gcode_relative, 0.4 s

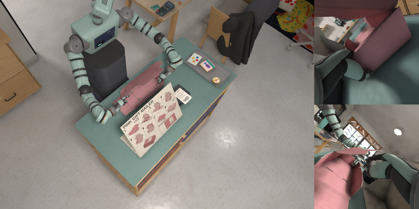R 603 -225 929, -4 63 -77, 8 77 63, 0, tips 28 66 80, 24 92 102, 4 34 54. L 610 118 835, -4 -15 -99, -1 99 -15, 4, tips 13 -36 103, 18 -52 104, 4 -53 104. Base. Camera 1184 -610 2239, -29 36 -89, 71 70 5

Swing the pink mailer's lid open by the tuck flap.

T1 G91 G1 X28.5 Y58.9 Z27.3 A-1.4 B-6.6 C-1.7 S0.0
T2 G91 G1 X-0.1 Y0.3 Z0.0 A0.0 B0.0 C0.0 S0.2
